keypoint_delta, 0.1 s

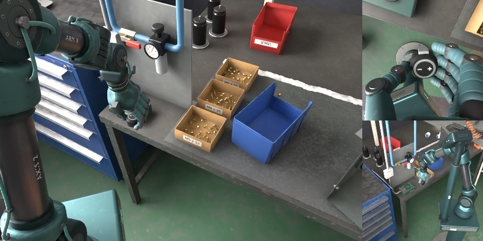R -177 681 618, 8 99 6, 98 -7 -19, 39, tips 0 -28 144, 35 22 146, 12 29 147, -12 28 147, -35 22 146. Camera 810, -2 75 66, 100 3 0

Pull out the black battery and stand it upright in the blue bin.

R556485477513499491486501508t500510497i500500500m500490498r500492498l500500500
